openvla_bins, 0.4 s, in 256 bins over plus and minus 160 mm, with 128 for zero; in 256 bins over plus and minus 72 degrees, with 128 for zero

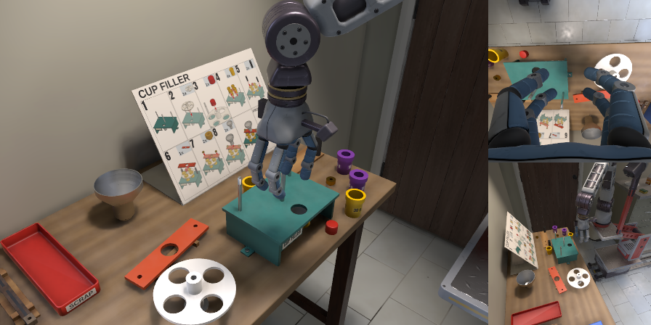R 67 28 725, 1 84 55, -68 41 -61, 53, tips 18 -39 147, 18 30 147, -18 30 147, -18 -30 147. Base. Camera 657, -1 -84 -55

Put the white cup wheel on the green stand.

68 168 126 128 128 128 62 128 136 126 128 115 125 128 115 125 128 141 125 128 128 128
